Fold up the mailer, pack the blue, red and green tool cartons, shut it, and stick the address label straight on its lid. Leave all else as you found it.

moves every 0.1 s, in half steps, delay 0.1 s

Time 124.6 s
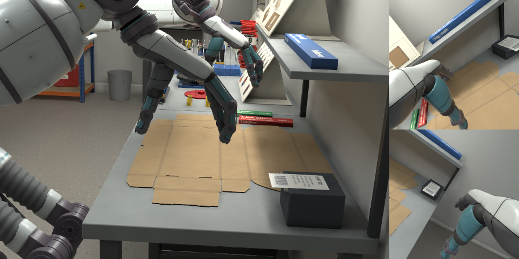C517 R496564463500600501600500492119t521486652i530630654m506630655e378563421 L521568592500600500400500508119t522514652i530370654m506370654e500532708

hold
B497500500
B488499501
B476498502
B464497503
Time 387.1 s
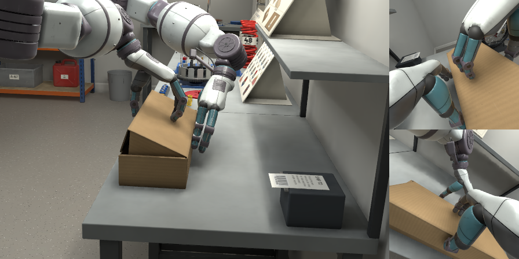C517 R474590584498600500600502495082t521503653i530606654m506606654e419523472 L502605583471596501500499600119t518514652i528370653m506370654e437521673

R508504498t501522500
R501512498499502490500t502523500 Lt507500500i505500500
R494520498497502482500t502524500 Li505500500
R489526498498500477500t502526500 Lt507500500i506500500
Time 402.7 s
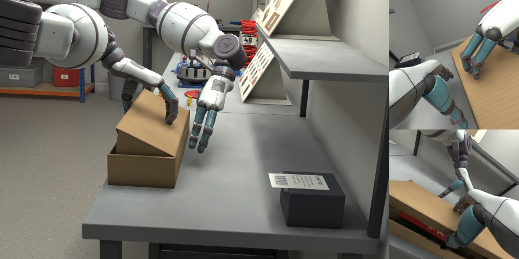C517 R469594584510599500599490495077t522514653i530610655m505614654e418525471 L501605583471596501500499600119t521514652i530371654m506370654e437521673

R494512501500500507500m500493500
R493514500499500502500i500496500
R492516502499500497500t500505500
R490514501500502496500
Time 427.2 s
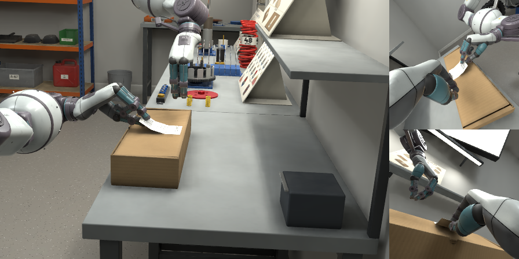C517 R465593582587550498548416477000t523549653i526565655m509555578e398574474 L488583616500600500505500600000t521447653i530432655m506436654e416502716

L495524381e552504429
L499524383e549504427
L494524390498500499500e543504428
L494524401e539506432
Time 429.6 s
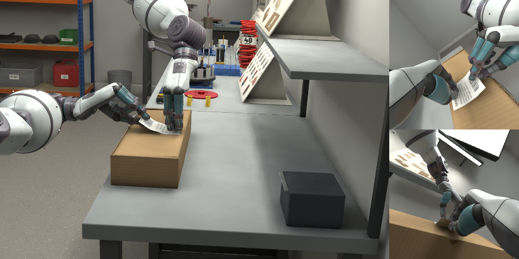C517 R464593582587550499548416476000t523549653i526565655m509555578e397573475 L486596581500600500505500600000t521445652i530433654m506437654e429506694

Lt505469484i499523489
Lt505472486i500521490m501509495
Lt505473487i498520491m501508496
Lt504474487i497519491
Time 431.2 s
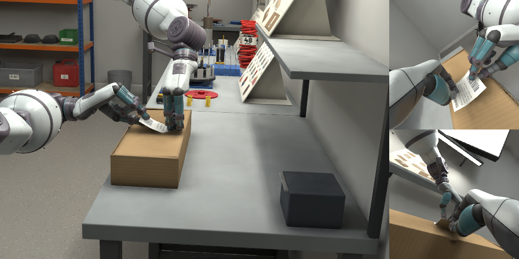C517 R464593582587550498548416476000t522549652i525566654m509555578e397573475 L485597581500600499505501600000t517443650i527435653m504438653e429508694

hold
L503502499500500500500m503509495
L503500502t509468485
L503502502501500498500t508471486i503520491m503508496
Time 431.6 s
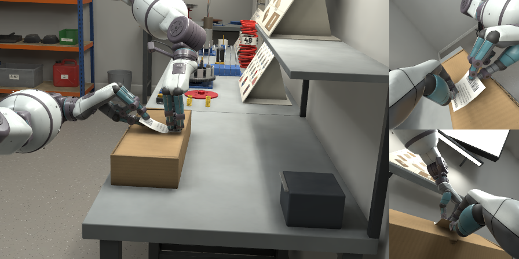C517 R464593582587550498548416476000t522549652i525566654m509555578e397573475 L485596581500600499505501600000t517443650i526434653m503438653e429508694

Lt507478489i504516493m502506497
Lt505486493i504511496m501504498
Lt503493497i502506498m500501500
Lt501501499i500501500m500499501
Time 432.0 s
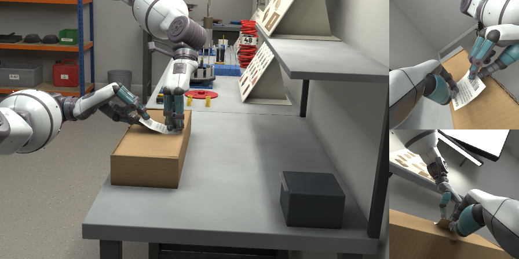C517 R464593582587550499548416476000t522549652i525566654m509555578e397573475 L486596581500600499505501600000t519442650i531434654m505437653e429508694

Lt500506501i500497501m499497502
Li500497501
hold
hold
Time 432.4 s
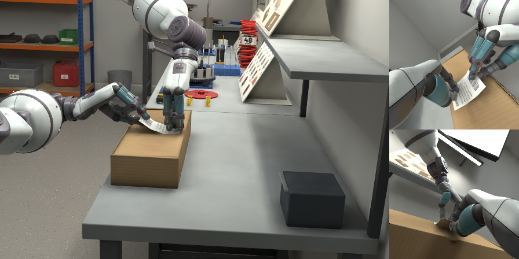C517 R464593582587550499548416476000t522549652i525566654m509555578e397573475 L486596581500600499505500600000t520447651i532432655m504437654e429507694

L501496498t500495498i499503499m500499500
L501488498t502481492i499512495m501504498
L500484500t504469485i498521490m501510495
L500484500t503477489i499516493m501508496
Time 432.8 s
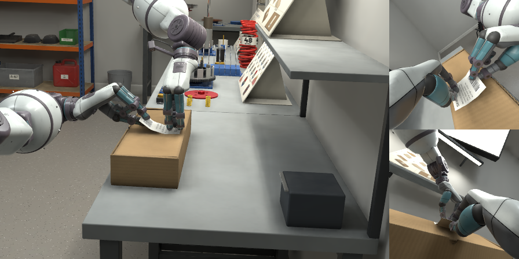C517 R464593582587550499548416476000t522549652i525566654m509555578e397573475 L486595581500600500505500600000t520445650i531434654m504436654e429507694

L500490500t502488495i496508497m501504498
Lt500506502i497495502m501499500
R498500499 L500500500t499512505i499493503m501497502
R497500501 Lt499519506i500491504m501495502
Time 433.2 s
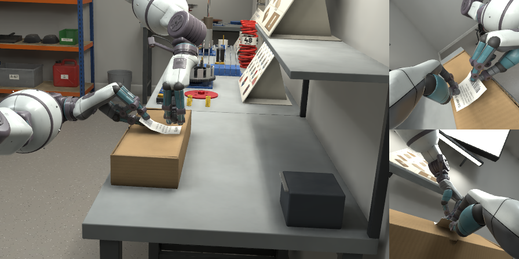C517 R464593582587550499548416476000t522549652i525566654m509555578e397573475 L486593581500600500505500600000t519430643i532441651m504440652e429506695

R497498501 Lt498519506i501491504m500496502
R496498500 Li501492504
Lt497518506i502491504
hold
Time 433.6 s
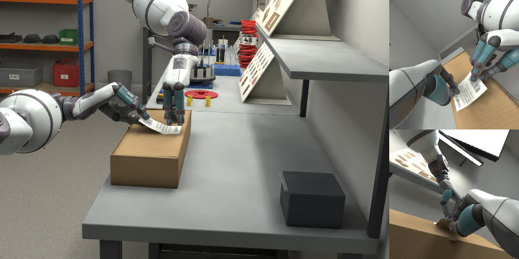C517 R464593582587550498548416476000t522549652i525566654m509555578e397573474 L486593581500600500505500600000t520432643i532440653m505440653e429506695

Li503491503
hold
Lt496516506m499495503
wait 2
R502500501 L497504501502500501500t496516505
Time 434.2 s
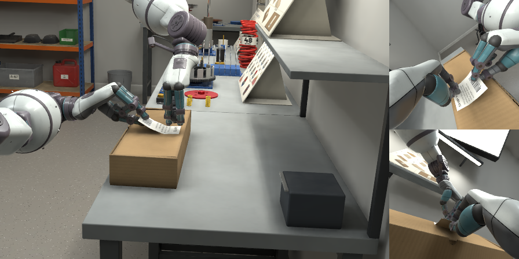C517 R464593582587550498548416476000t522549652i525566654m509555578e397573474 L486593581500600500505500600000t520433643i533440654m504440654e429506695

R504500500 L497508501
R504502500 L497510501
R506502499 L497508501
L497506501
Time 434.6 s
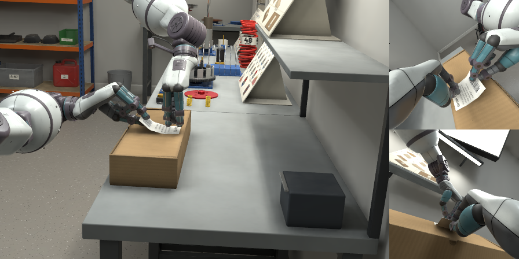C517 R464593582587550498548416476000t522549652i525566654m509555578e397573475 L485594581500600500505500600000t520434642i533440654m504440654e429507694

hold
hold
Lt496514506
hold
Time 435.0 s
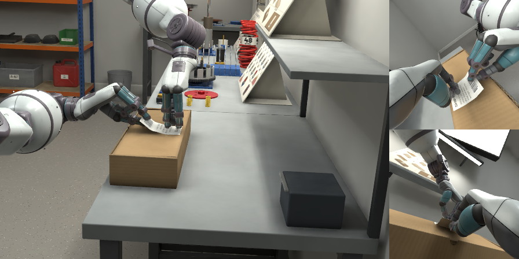C517 R465593582587550499548416476000t522549652i525566654m509555578e397573474 L485595581500600500505500600000t519434642i533440654m504440654e429507694

L500504500e502496497
L500510500e503500495
L500512500m499495502e502506497
L500512500e502508497
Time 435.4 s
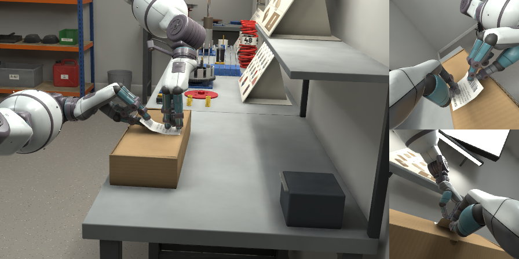C517 R465593582587550499548416476000t522549652i525566654m509555578e397573474 L485596581500600500505500600000t519434643i533440654m504440654e429507694

L500500500
Lt497514505m499494503
hold
hold
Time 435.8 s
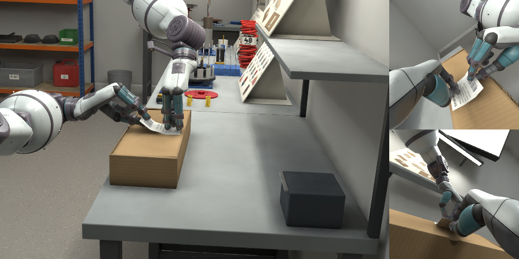C517 R465593582587550499548416476000t522549652i525566654m509555578e397574474 L485596581500600500505500600000t519434643i533440654m504440654e429507694

hold
hold
L500502500
L500508500
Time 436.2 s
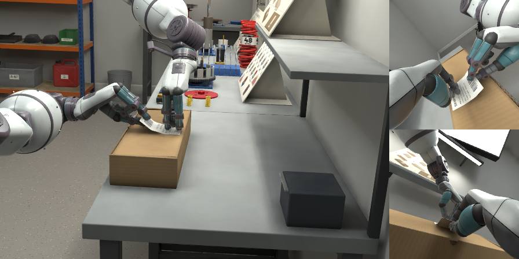C517 R465593582587550499548416476000t522549652i525566654m509555578e397573474 L485596581500600500505500600000t519434642i533440654m504440654e429507694

L500512500
L499514502
L499516502
L499518502
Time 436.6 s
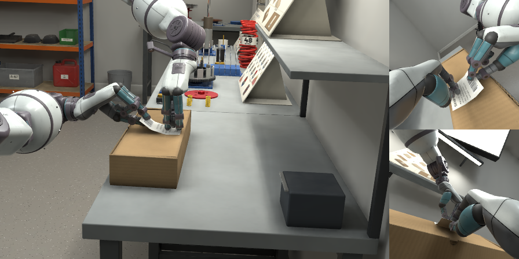C517 R465593582587550498548416476000t522549652i525566654m509555578e397573474 L485596581500600500505500600000t519434642i533440654m504440653e429507694

hold
hold
R503498499t500503499i500497499
R506496499t500501500i500499500 L501520503
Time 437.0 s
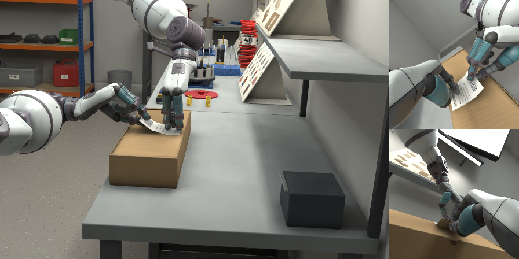C517 R465593582587550498548416476000t522549652i525566654m509555578e397574474 L485597581500600500505500600000t519434642i533441653m504440653e429508694

R507494497t500499500i500501500
R507494497
R507496497t500499500i500501500 Lm498494503
R507496497t500499500i500502500
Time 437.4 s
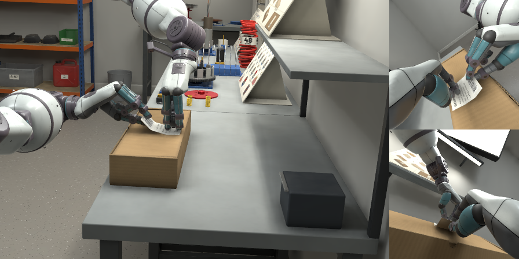C517 R466592582587550499548416477000t523547653i525566654m509555578e397573474 L485597581500600500505500600000t519434642i533441653m504440653e429508694

Rt499496500i499505500
Rt499492499i499508500m500500502 Lt497514505
Rt498492500i499508501m500499509
Rt498493500m500499507
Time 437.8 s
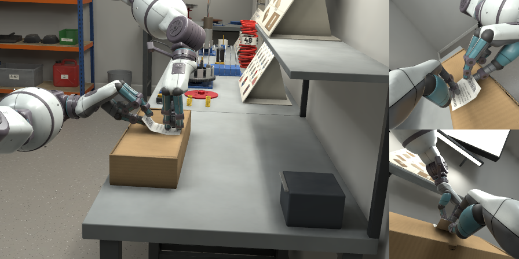C517 R466591581587550499548416476001t523542653i524571654m509555579e398573474 L485597581500600500505500600000t519434642i533441653m504440653e429508694

R497502501t498495500m500497506
R492502502m500498505
R487502501t499499500
R485500502t500502500i500501500e485516498
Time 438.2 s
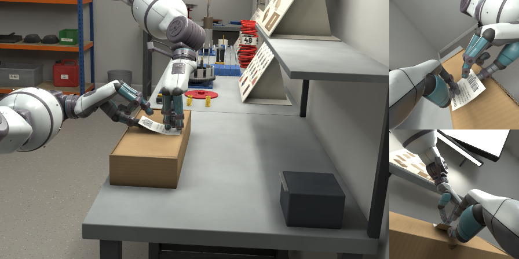C517 R465591581587550498548416476010t521533653i524576655m509552589e397573474 L485597581500600500505500600000t519435642i533441653m504440653e429508694

R480500502t500503500m500501502e478524498
R475500503t500504500e476524497
R469498504t500504499m500501502e479520499 L501518503
R463498505t499504499m500501502e472526499 Lm499493504
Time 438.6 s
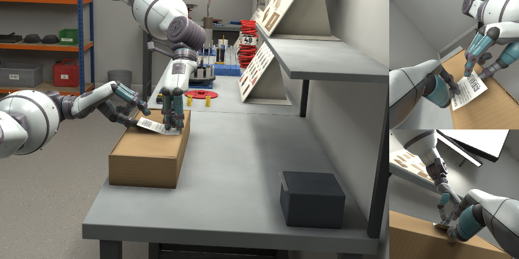C517 R463592581587550498548415476010t522535654i524577655m509553591e394577474 L485597581500600500505500600000t519435642i533441653m504441653e429508694

R460500503t499504499e463534498
R461500501e468530498
R475500503t500503499
L501518503
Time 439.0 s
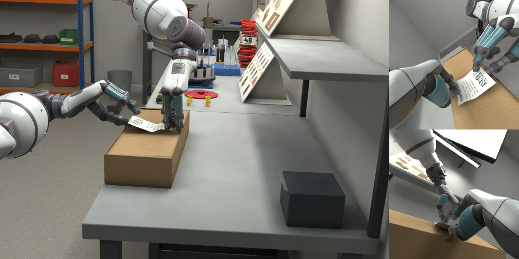C517 R456591582587550498548416476007t521538653i524577655m509554593e388582473 L485596581500600500505500600000t519435642i533441653m504440653e429508694

L501518503
hold
Rt500499501 L501520503
hold
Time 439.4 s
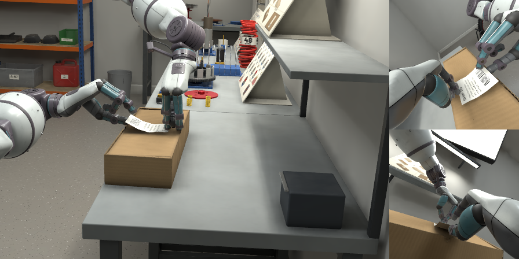C517 R454591582587550499548416476005t521540652i524577655m509554593e387583473 L485597581500600500505500600000t519435642i533441653m504440653e429508694

R504504500
R506506499
hold
hold
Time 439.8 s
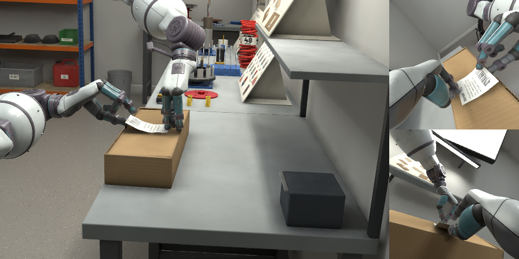C517 R454591582587550498548416476006t521539653i524577655m509554593e387583473 L485597581500600500505500600000t519435642i533441653m504440653e429508694

hold
hold
L501520503501500498500
L501522503500500496500
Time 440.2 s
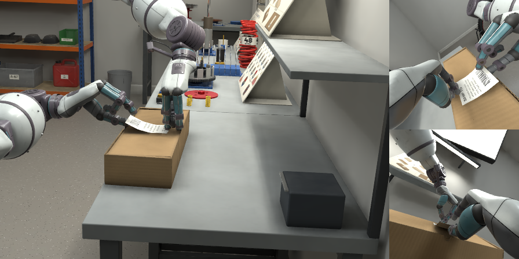C517 R454591582587550499548416476006t521539653i524577655m509554593e387583473 L485597581500600500505500600000t519435642i533441653m504440653e429508694

L501522503502502494500
L501520503
L501520503501500498500
hold
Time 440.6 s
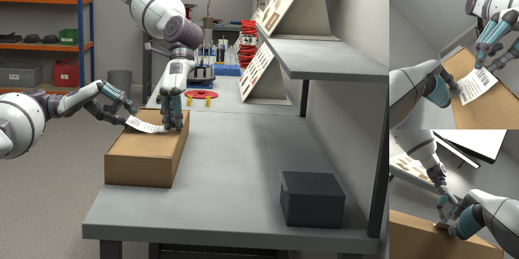C517 R454591582587550499548416476006t521539653i524577655m509554593e387583473 L485597581504600500506500600000t519435642i533441653m504440654e429507695

L502520504
hold
hold
R503506502
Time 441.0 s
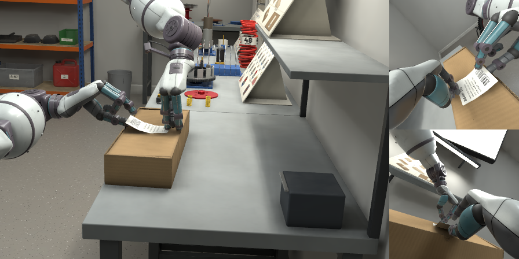C517 R454591582587550499548416476006t521539653i524577655m509554593e387583473 L485597581504600500505500600000t519435642i533441653m504440654e429507695

R504510505
R507508504
R511504502
R514502500
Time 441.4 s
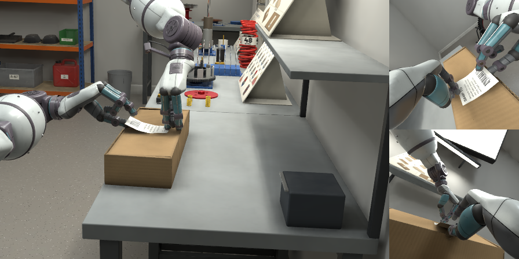C517 R455593583587550498548416476006t521539653i524577655m509554593e387584474 L485597581504600500505500600000t519435642i533441653m504440654e429507695

R513502501
R509502501
hold
hold
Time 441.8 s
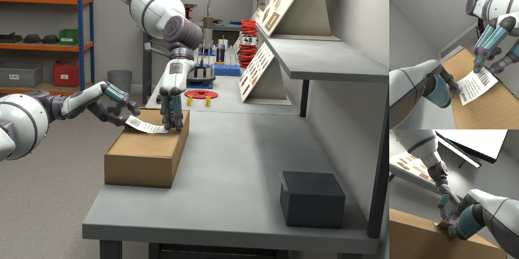C517 R457592583587550499548416476006t521539653i524577655m509554593e388583474 L485597581504600500505500600000t519435642i533441653m504440654e429507695

Rt500503500i500498500
R504502500t500506500i500495500
Ri500495500
Rt500505500i501494500
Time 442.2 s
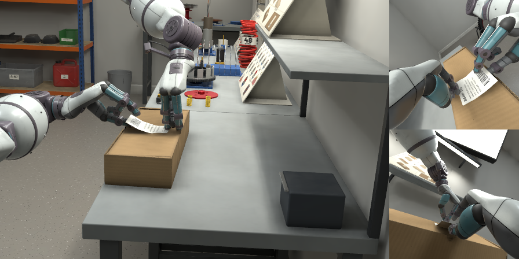C517 R457592583587550499548416476002t521542654i524575655m509554593e388583474 L485597581504600500505500600000t519435642i533441653m504440654e429507695

Rt500505500i501494500
Rt500505500i501494500
Ri500495500
Rt500504498i500495498m500500498
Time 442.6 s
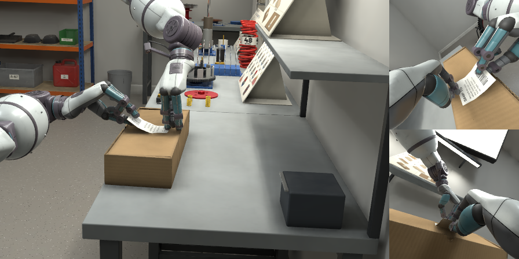C517 R457592583587550499548416476000t521549654i525568656m509554593e388583474 L485597581504600500505500600000t519435642i533441653m504440654e429507695

R503502499t500505498i501494498m500499496
Rt501506498i501494498
Rm500500496
Rm500500496
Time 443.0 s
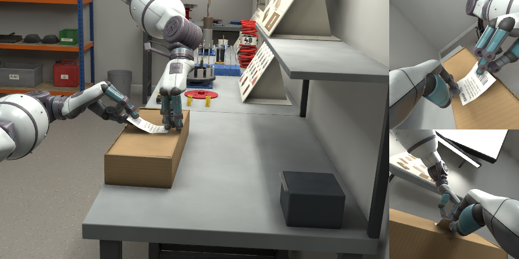C517 R457592583587550499548416476000t521549653i525566655m509553590e388583474 L485597581504600500505500600000t519435642i533441653m504440654e429507695

Rm500500496
hold
Rm500501498
L502516504t497510504i503490503m498494503
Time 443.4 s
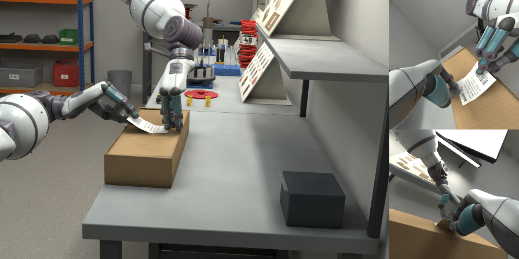C517 R457592583587550499548416476000t521549653i525566655m509553585e388583474 L485597581504600500505500600000t519435642i533441653m504440654e429507695

L502502504t497513505i503488504m498492503
L502484504t497517505i503487504m498490503
L500468507t497523505i503484504m498487503
L500458519t499515504i500494501m500493500e491478518
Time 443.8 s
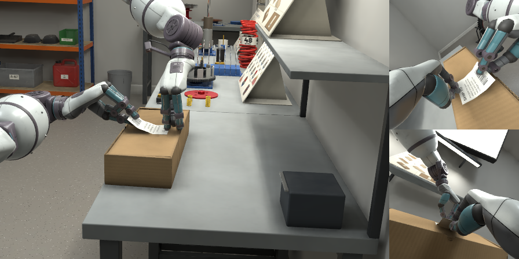C517 R457593583587550499548416476000t521550653i525566655m509554584e388583474 L485595581504600500506500600000t518442645i535432656m502434656e429506696

L500464552t501510503i499495501m501494499e477478540
L502472587501502503500t502504503i498499500m501498499e465488558
R502494501 L503476606500502504500t502501503m502499500e457496567
R502492501 L503482611500502507500t502504502i497503498m502502499e455502566
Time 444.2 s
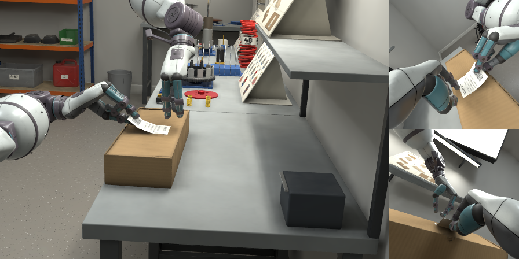C517 R457592583587550499548416476000t521550653i525566655m509554584e388583474 L485587591504600500506500600014t517459650i535424658m503425656e424502703

R504484500 L504478609t502501501e456498562
R503488499 L502482601501502506500t501500501i498502499e458500554
L500486564t501499501i499501499m501501500
Lt501499501
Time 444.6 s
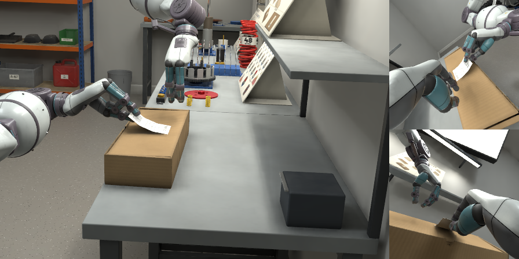C517 R458590583587550499548416476000t521550653i525566655m509554584e388582474 L486583613501600500507500600013t520461652i532427656m505427655e415503717

Lt501498500i499500499
L502502497t501497501
Lt501497501i499500500
Lt501500500i499502499m500501499
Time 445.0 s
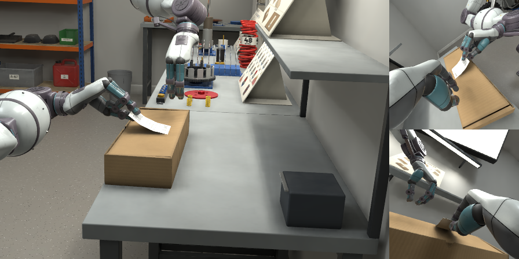C517 R458590583587550499548416476000t521550653i525566655m509554584e388582474 L486583616500600500508500600010t520459653i530428655m506427655e414503718

Lt501498500i499500500m500501500
hold
Li500499500
hold
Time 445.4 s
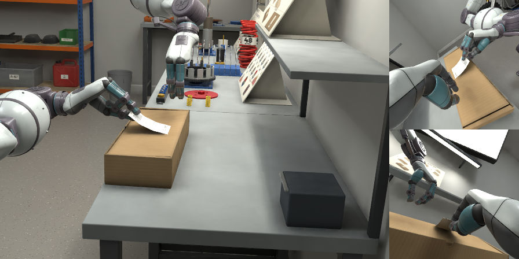C517 R458590583587550499548416476000t521550653i525566655m509554584e388582474 L486583616500600500507500600008t521457653i529428655m506428655e414503718

R498498499
hold
hold
R500500500
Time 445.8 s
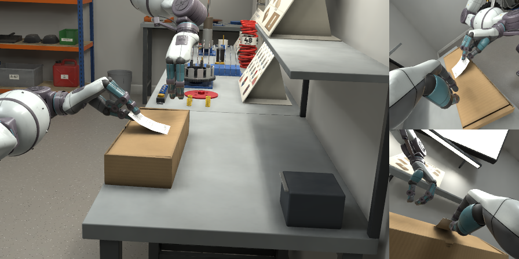C517 R458589583587550499548416476000t521550653i525566655m509554584e388582474 L486583616500600500508500600007t522456653i530428654m506428655e414503718

hold
hold
R507486500
R514470500e517488499
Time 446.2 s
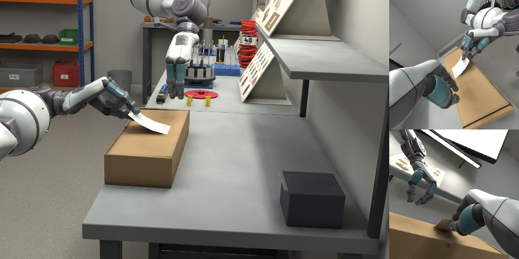C517 R458589583587550499548416476000t521550653i525566655m509554584e388582474 L486583616500600500508500600007t522456653i530428654m506428655e414503718

R519462500e522482500
R521464501e519484500
R521462501e516484501
R519464500e514484500
